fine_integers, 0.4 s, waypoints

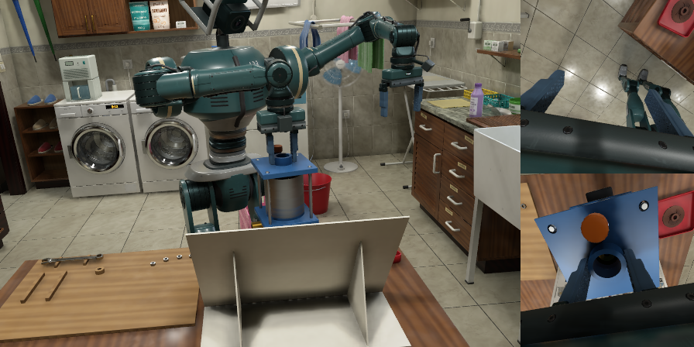R 477 -26 1118, 0 0 -100, 19 98 0, 46. L 396 406 1168, 0 0 -100, 0 -100 0, 110. Base. Camera 1474 -508 1463, -87 37 -33, 41 91 -6
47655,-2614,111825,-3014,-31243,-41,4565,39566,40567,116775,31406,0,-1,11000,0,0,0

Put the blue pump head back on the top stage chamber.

47602,-2648,111085,-3021,-31244,-40,3574,39498,40548,116820,31405,-2,9,11000,16,8,3
